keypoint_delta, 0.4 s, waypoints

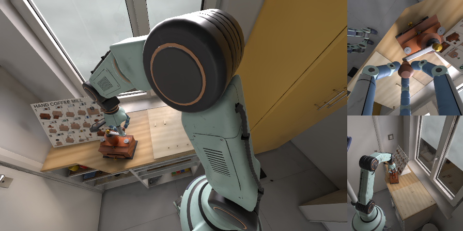R -257 480 318, -8 100 2, -45 -6 89, 26, tips 0 -20 146, 19 11 146, -19 11 146. Base. Camera 733, 0 76 65, 100 0 0

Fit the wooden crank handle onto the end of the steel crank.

R501505502493499512506501486t500512495i485491493m515491493 B500500500
